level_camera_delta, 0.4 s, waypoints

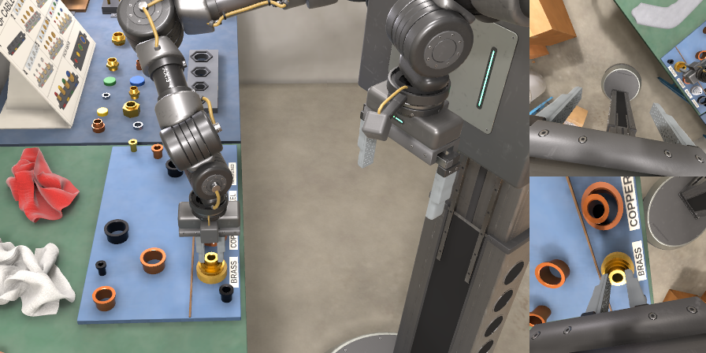R -85 956 893, 0 100 1, 100 0 5, 24. L 180 555 648, 0 100 0, -60 0 80, 110. Camera 1020, 1 65 76, 100 -2 0

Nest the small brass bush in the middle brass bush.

R500501500500500500515 L500500500500500500500
